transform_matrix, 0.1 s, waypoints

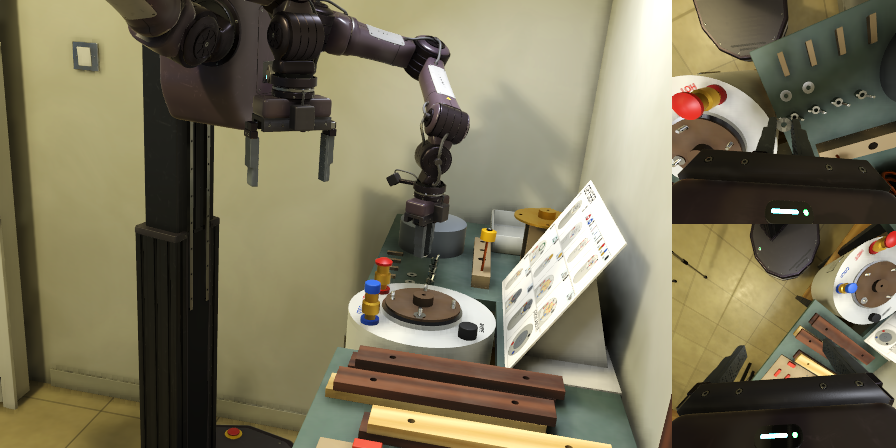R 322 -280 1158, 0 -1 -100, 58 82 0, 110. L 400 194 906, 0 0 -100, 19 98 0, 20. Base. Camera 833 -1193 1430, -40 86 -31, 90 44 6
right matrix: -0.816 0.578 0.000 0.322 0.578 0.816 -0.006 -0.280 -0.004 -0.005 -1.000 1.158; gripper: 0.110
left matrix: -0.981 0.192 -0.002 0.400 0.192 0.981 0.001 0.194 0.002 0.000 -1.000 0.906; gripper: 0.020
base: 0.000 0.000 0.000

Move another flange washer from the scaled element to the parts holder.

right matrix: -0.816 0.578 0.001 0.322 0.578 0.816 -0.007 -0.280 -0.005 -0.006 -1.000 1.158
left matrix: -0.981 0.191 -0.002 0.356 0.191 0.981 -0.001 0.302 0.001 -0.001 -1.000 0.881; gripper: 0.000
